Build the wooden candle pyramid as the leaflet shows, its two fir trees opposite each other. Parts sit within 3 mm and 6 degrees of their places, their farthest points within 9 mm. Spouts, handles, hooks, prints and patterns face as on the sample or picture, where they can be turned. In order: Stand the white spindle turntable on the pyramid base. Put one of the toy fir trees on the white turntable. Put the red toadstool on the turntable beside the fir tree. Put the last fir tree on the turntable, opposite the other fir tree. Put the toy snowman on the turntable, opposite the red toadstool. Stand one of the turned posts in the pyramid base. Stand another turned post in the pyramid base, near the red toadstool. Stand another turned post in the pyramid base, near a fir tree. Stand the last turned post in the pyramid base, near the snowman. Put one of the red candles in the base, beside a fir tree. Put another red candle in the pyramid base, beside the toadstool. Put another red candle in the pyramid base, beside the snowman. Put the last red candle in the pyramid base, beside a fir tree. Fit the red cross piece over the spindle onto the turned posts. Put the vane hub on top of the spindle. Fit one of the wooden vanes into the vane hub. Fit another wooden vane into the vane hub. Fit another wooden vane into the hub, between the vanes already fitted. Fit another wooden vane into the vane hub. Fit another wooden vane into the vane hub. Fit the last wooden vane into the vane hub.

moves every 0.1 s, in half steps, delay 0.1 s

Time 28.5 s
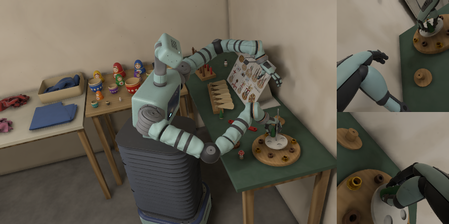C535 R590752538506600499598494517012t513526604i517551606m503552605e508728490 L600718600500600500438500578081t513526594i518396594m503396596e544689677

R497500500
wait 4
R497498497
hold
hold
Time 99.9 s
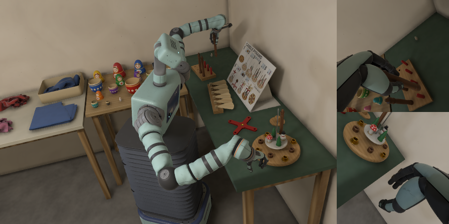C535 R554738471500600500591500541035t512515604i518563606m504563605e466717449 L550708734500600498537498407012t513473604i517448605m503449606e485670700

L551480405499538498500e523498499
L546482402497540500500e528500500
L545484400497540500500e533502499
L542486400499538498500
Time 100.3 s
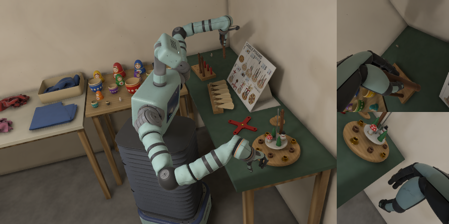C535 R555738470500600500591500541035t512515604i518563606m504563605e466717449 L562704713500600498509498400012t513473604i517448605m503449606e491670700

L539490397499536498500
L537492394497536500500
L532496395498536501500
L530496395500538500500
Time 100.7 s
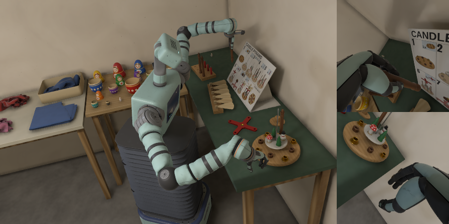C535 R555738470500600500591500541035t512515604i518563606m504563605e466717449 L571702691499600498481498402012t513473604i517448605m503449606e500670699

L526498393497538500500
L524500391497538500500
L521504391497538500500
L519506391497538500500
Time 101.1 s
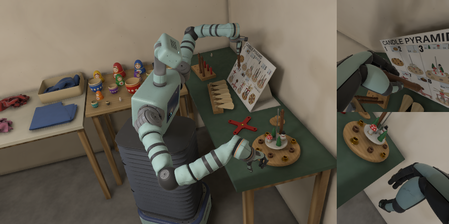C535 R554738470500600500591500541035t512515604i518563606m504563605e466717449 L577703668499600499455498411012t513473604i517448605m503449606e513673696

L515506389499538498500
L512506389499538498500
L509508391498538501500e566506458
L506510391498538501500e561500455
